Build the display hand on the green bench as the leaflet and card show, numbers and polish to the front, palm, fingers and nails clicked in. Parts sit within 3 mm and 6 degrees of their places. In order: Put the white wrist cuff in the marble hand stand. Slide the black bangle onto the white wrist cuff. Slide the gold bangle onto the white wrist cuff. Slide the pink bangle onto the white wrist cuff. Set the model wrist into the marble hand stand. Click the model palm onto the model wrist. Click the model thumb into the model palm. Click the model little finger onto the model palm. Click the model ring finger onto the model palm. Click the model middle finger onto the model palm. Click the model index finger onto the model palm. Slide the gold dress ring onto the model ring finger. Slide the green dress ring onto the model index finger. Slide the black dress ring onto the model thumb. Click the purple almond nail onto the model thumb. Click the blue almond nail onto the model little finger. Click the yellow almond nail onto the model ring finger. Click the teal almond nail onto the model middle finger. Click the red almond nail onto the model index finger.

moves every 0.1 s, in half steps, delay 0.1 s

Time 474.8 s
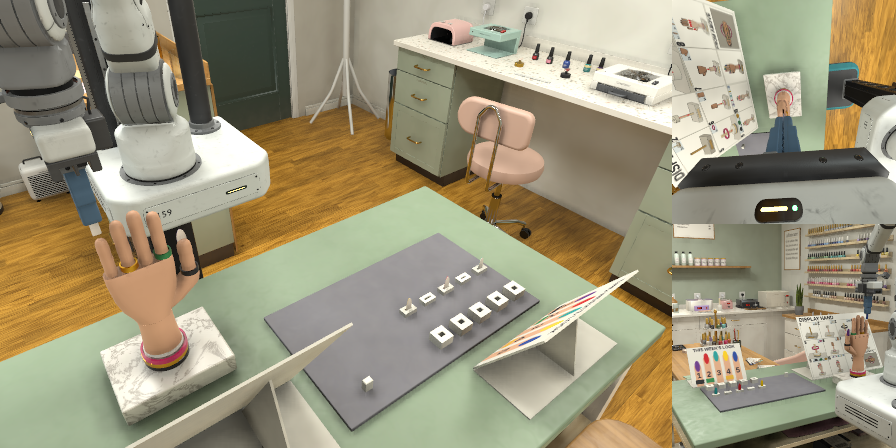C536 R427579362500600499442501582001e412479443

R501518498
R500514500
R500510500
R500508500
R500508500
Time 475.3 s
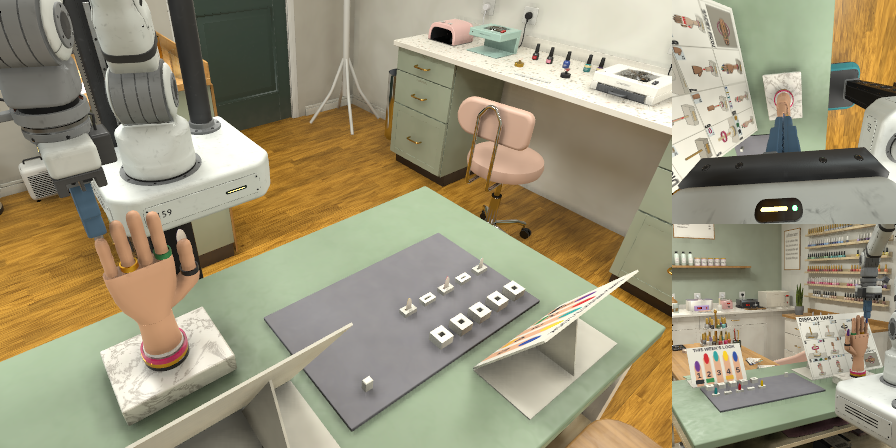C536 R428583362500600499442501582001e412479442

R500510500
R500512500
R500516500
R500520500
hold
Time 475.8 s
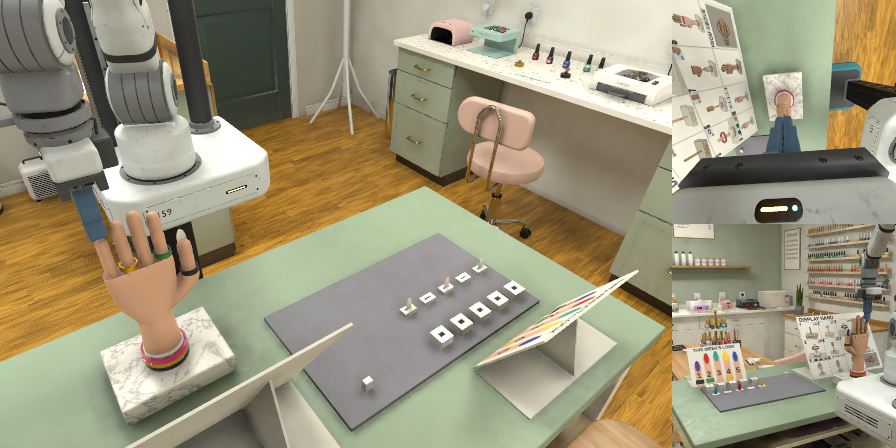C536 R427584362500600499442501582001e412479441

hold
R500506500
R500494500
R500492500
hold
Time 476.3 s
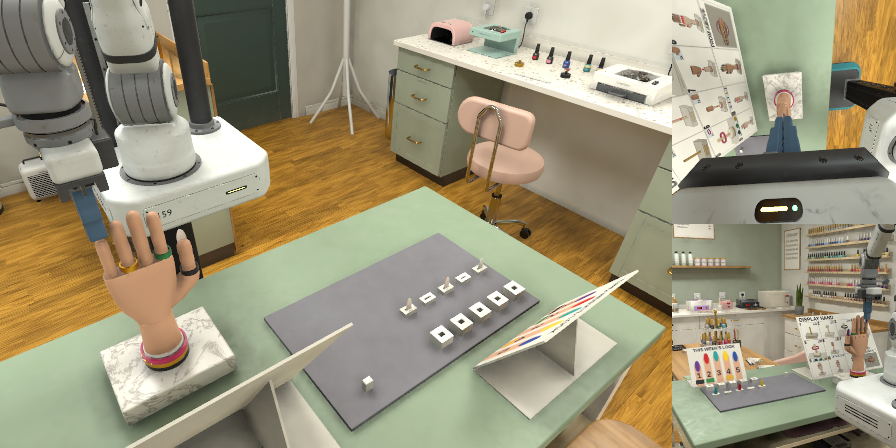C536 R428584362500600500442500582001e412479441

hold
R500492500500500500511
hold
hold
hold
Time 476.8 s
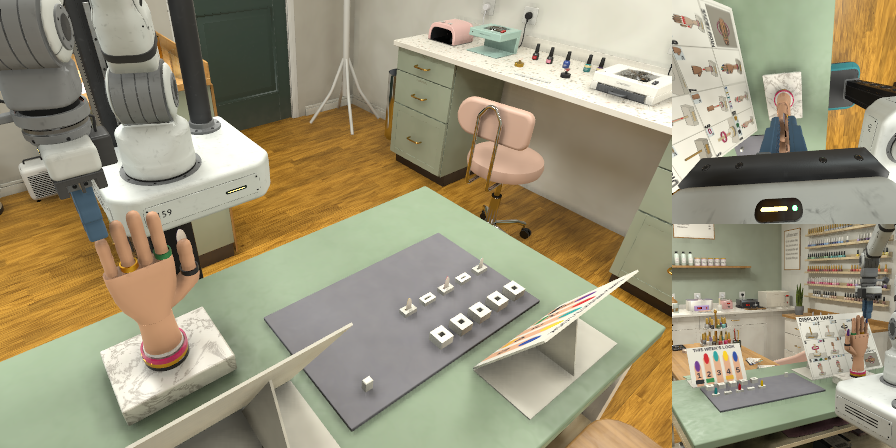C536 R428582362500600499442501582011e412479442

hold
hold
hold
R500478500
R506458502500500500503
R531450510
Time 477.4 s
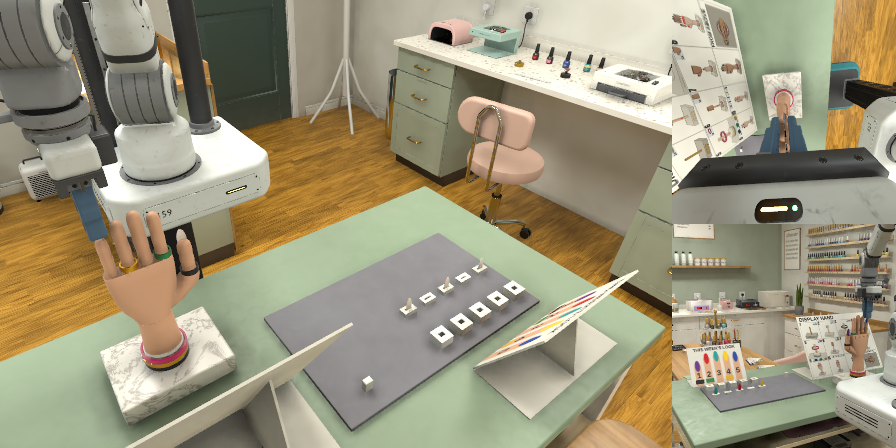C536 R428581361500600500442500582011e412479442

R555460518
R565474519
R560490519
R557500519
R564506520
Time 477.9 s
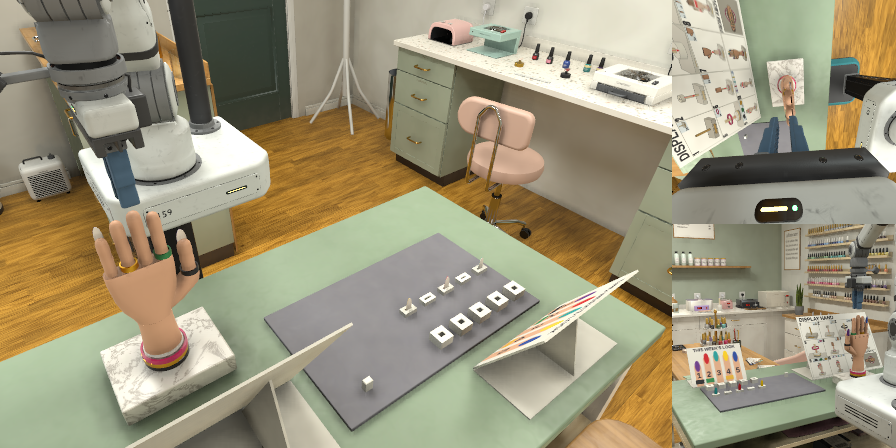C536 R441573366500600499442500582014e414478447

R582514524
R596526529
R601540533
R599550531
R595560530
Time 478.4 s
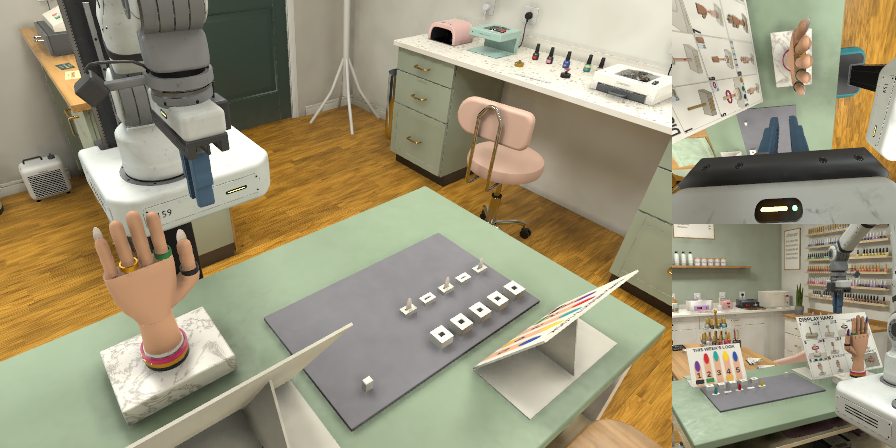C536 R464579373500600500442500582014e422479444

R589568528
R586574528
R585576527
R585576527
R583578526
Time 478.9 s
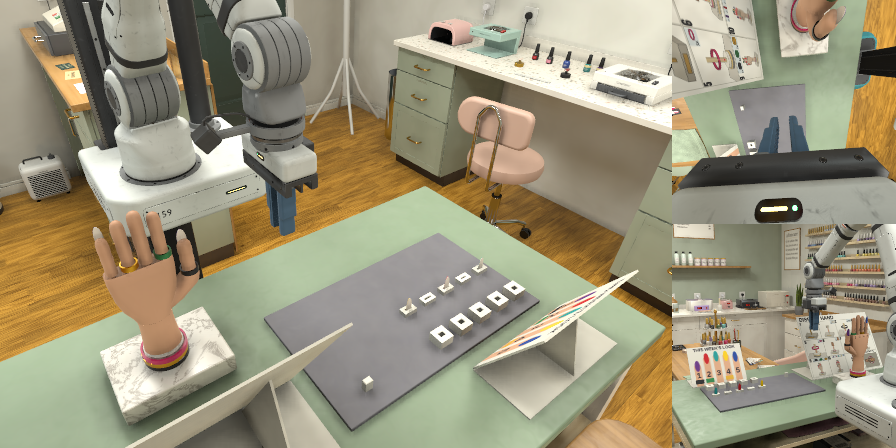C536 R484595380500600500442500582014e434484437

R583578526
R585576527
R585576527
R585576527
R583576526
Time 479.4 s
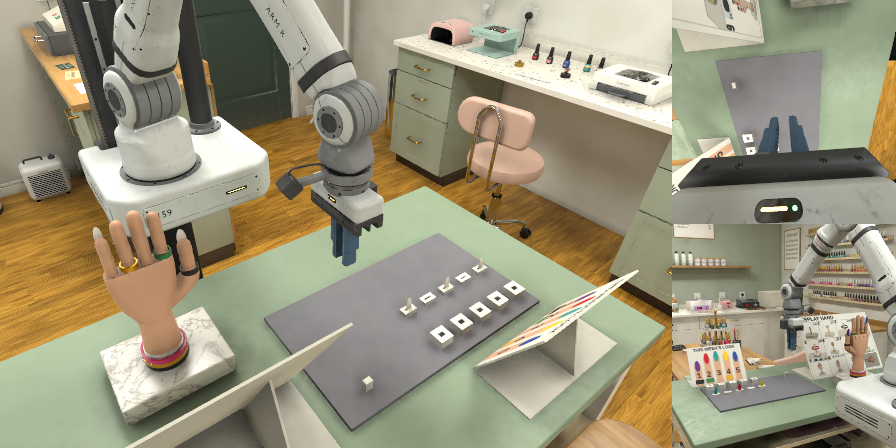C536 R508617387500600500442500582014e456497429

R583576526
R583576526
R579572525
R563558519
R544540513
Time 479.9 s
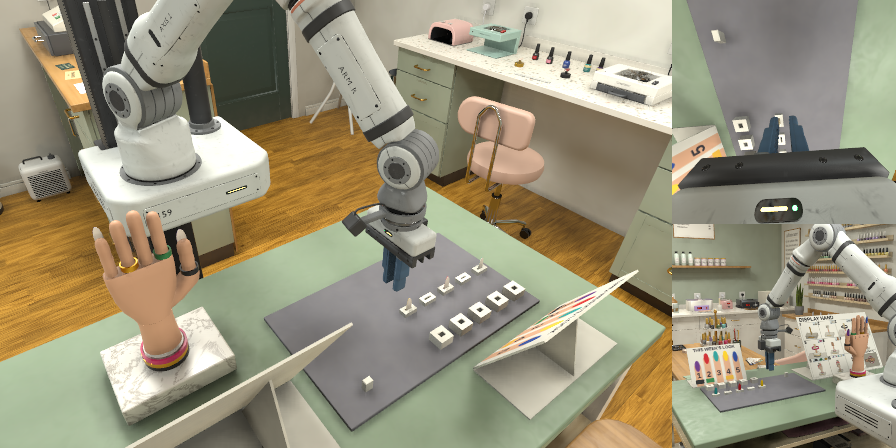C536 R529636394500600500442500582014e474512427

R523520507
hold
hold
hold
hold
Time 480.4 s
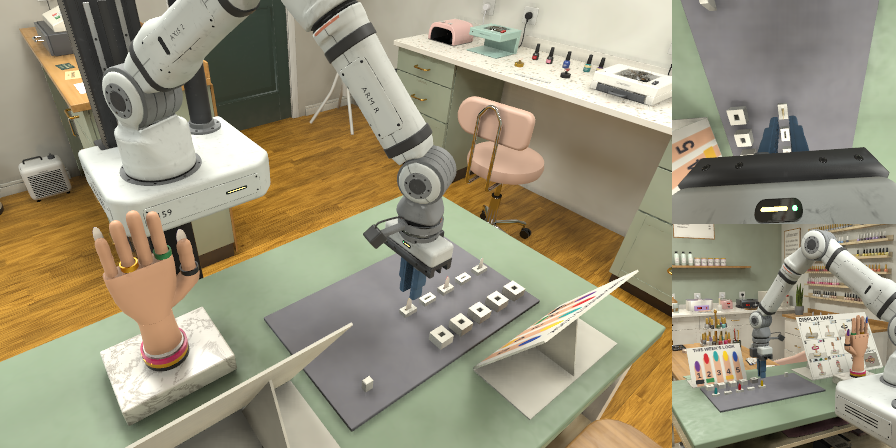C536 R533640395500600500442500582014e477514427

R501518498
R501532498
R500532497
R498520499
R500508500
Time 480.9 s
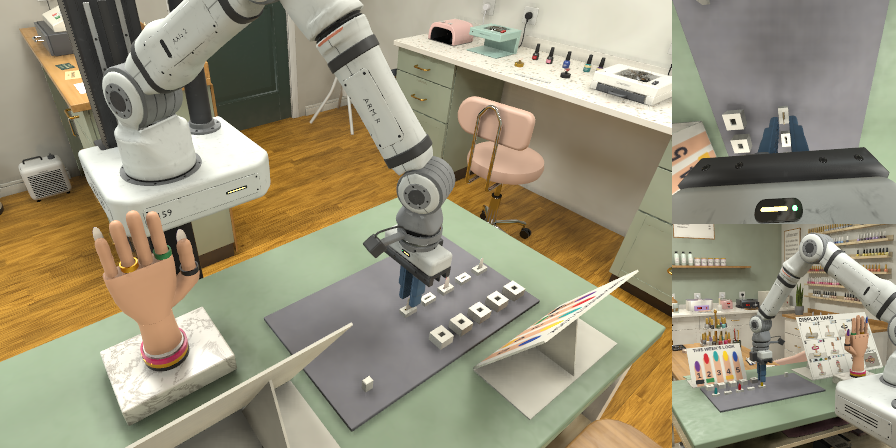C536 R534644395500600500442500582014e479517426

hold
hold
R499500502500500500485
hold
hold
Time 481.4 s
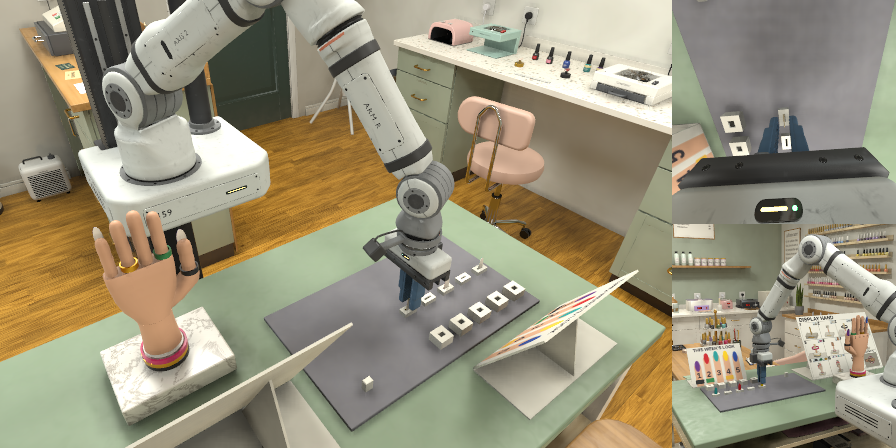C536 R533646395500600500442500582014e479518426

hold
hold
hold
hold
hold
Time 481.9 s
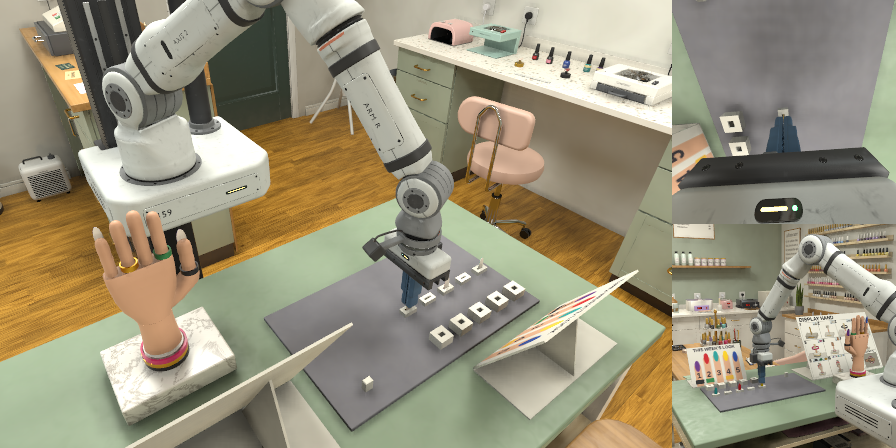C536 R534646395500600500442500582000e479518426

R500486500
R498468499
R496448499
R490432497
R475416492
R461402488
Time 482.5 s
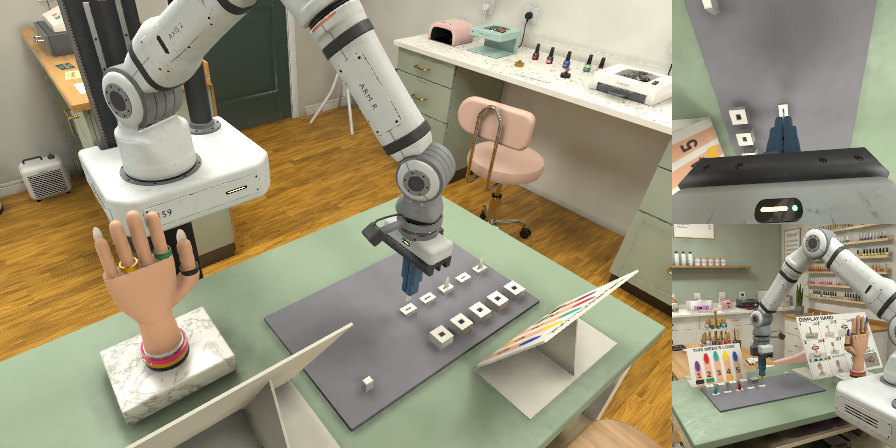C536 R532634395501600500442500582000e472509428

R446400483
R436404483
R427412481
R424416478
R418420476
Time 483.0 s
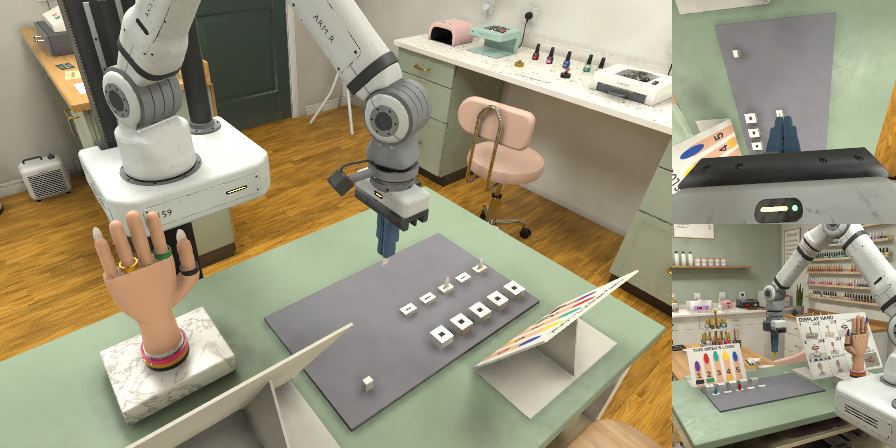C536 R519612391501600500442501582000e458496432

R416424476
R411428475
R411430475
R410430473
R411432472
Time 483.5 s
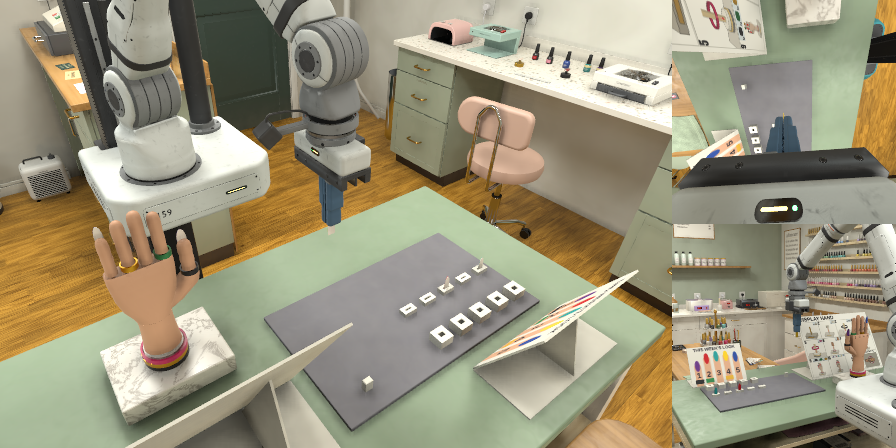C536 R494591384501600500442501582000e435483439

R408434472
R408434472
R407436471
R404442471
R400454470
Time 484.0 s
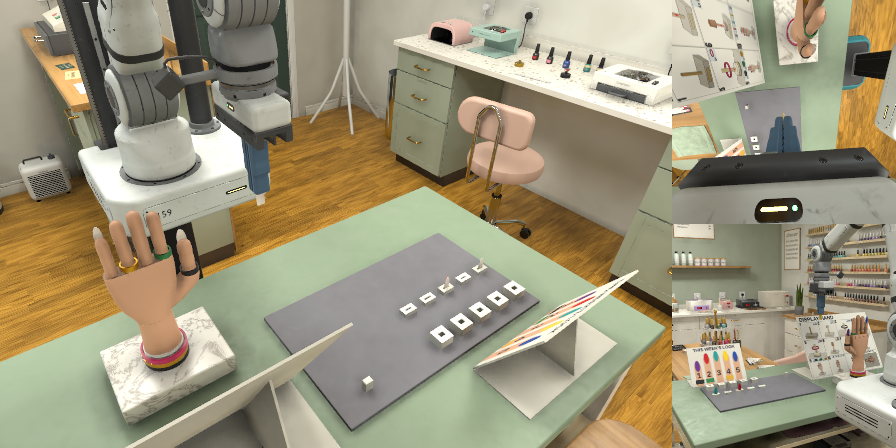C536 R471574377501600500442501582000e420478447

R395462469
R392476466
R389488467
R394504468
R404516471
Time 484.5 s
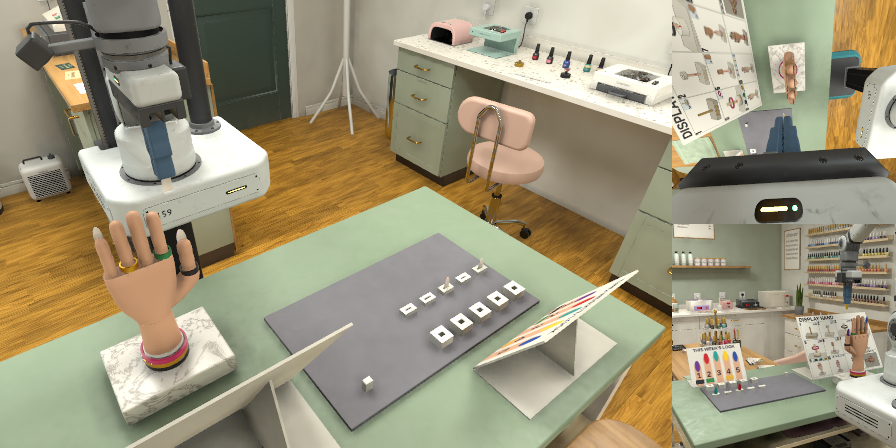C536 R443567369501600500442501582000e413477451

R436530480
R468536488
R490526497
hold
hold
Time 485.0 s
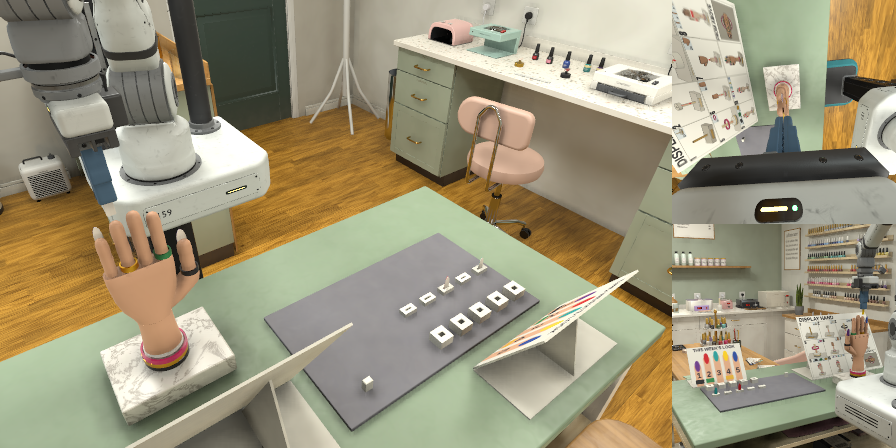C536 R432573365501600500442500582000e412478448

hold
R501500498
hold
hold
R500510500
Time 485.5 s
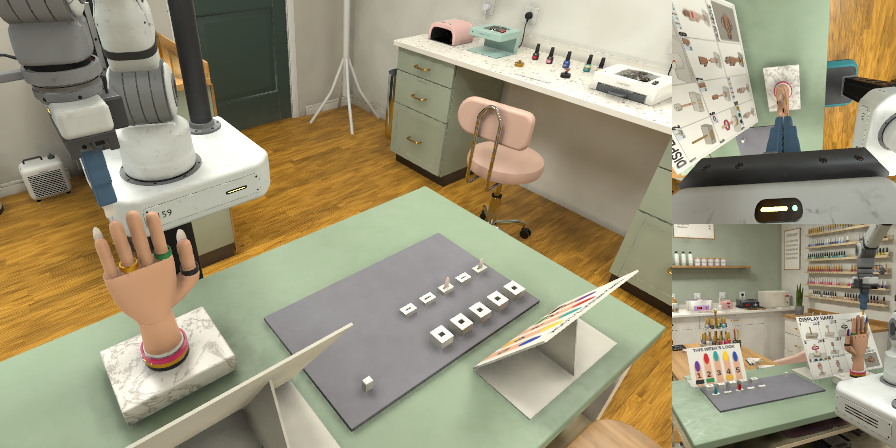C536 R432573365500600500442501582000e412478448

R501518498
R501520498
R503518500
R502514501
R500512500
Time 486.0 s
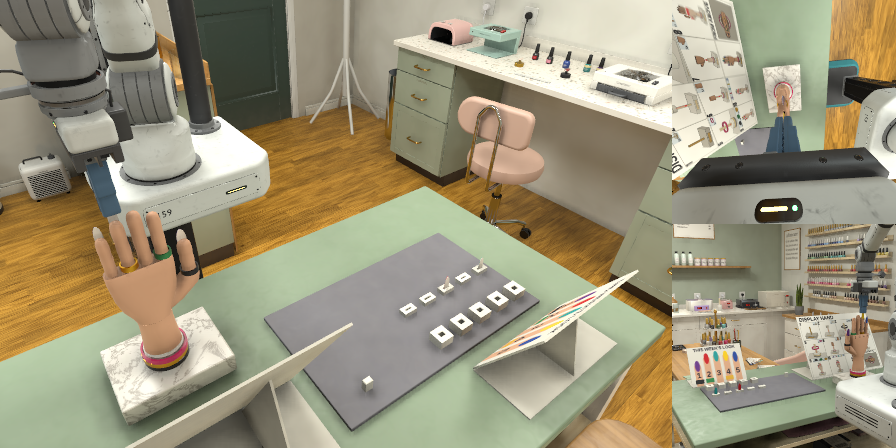C536 R432577365500600500442500582000e412478446

R500510500
R500510500
R500510500
R500514500
R500518500
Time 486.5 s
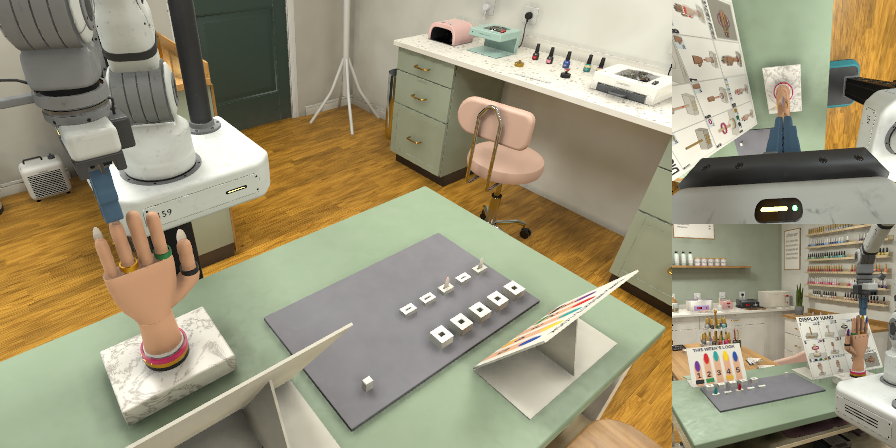C536 R432579365500600499442501582000e413478445

R500520500
R500520500
R500518500
R500506500
R500496500
R500492500
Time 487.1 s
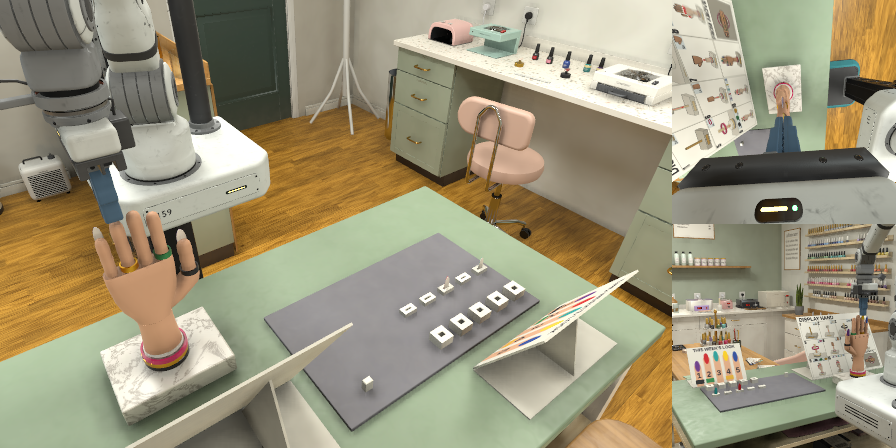C536 R432579365500600500442500582000e413478446

hold
hold
R500492500500500500512
hold
hold
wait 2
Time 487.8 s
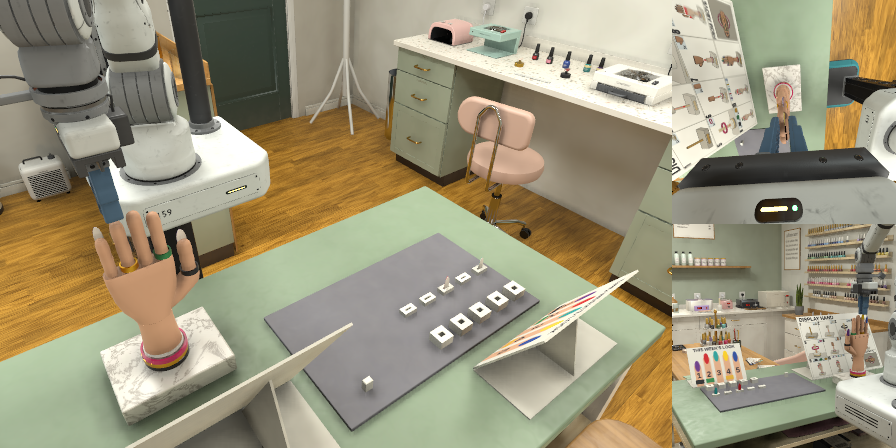C536 R432578365500600500442500582012e413478446

hold
hold
R502480501
R506462502
R525464511
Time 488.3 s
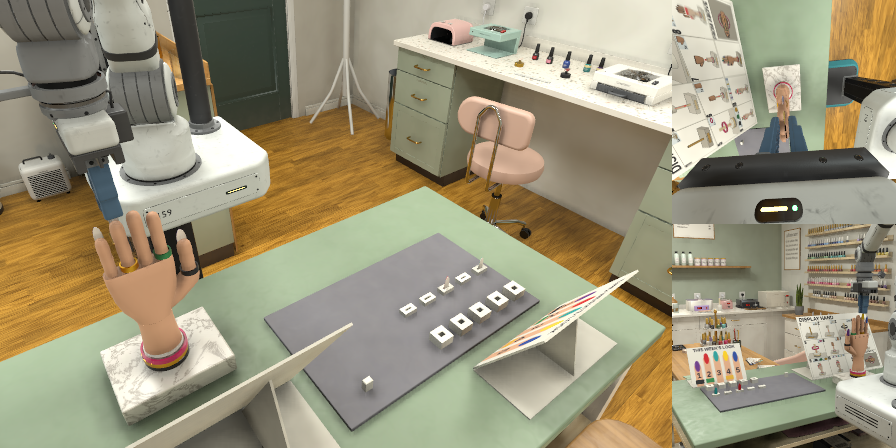C536 R432576365500600500442500582012e412478446

R550484521
R575512529
R590534537
R597546540
R597548540
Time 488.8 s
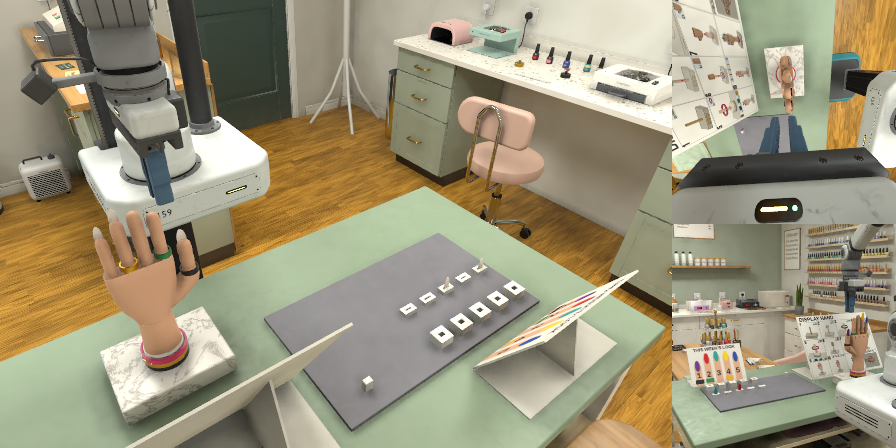C536 R451578373500600500442500582012e416478448

R597550540
R597550540
R597550540
R597548540
R595548539
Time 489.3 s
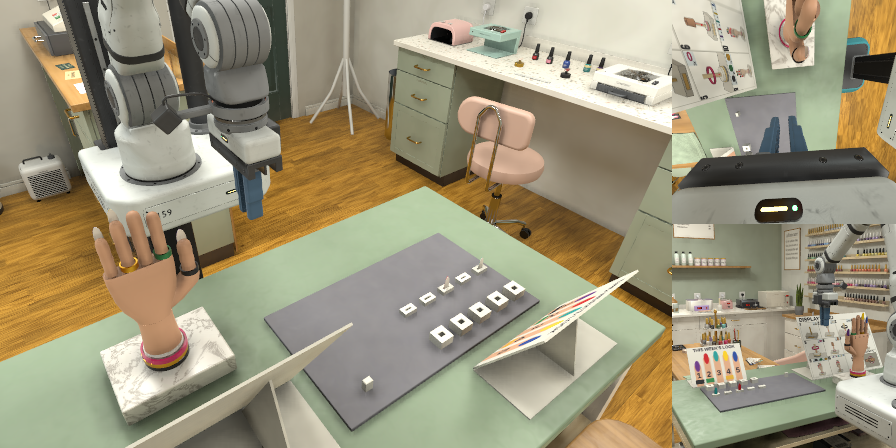C536 R476591383500600500442500582012e427481443

R597548537
R598550539
R598550539
R597550540
R597550540
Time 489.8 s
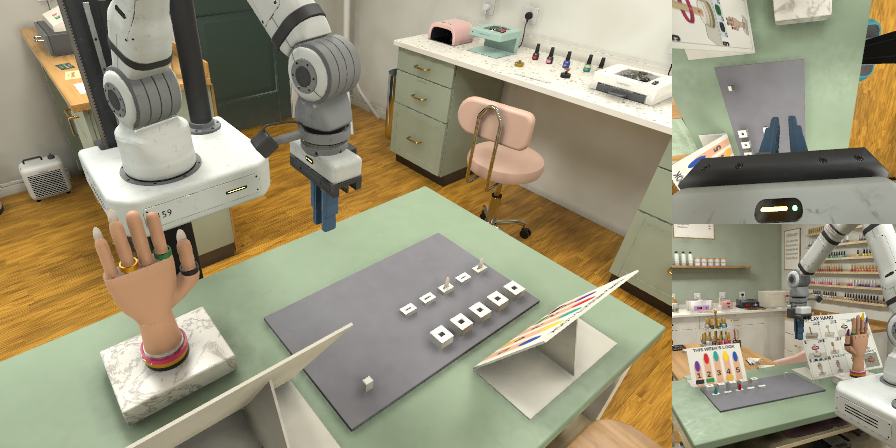C536 R501603393500600500442500582012e444487438

R598550539
R598550539
R598550539500500497500
R595550539
R595548539
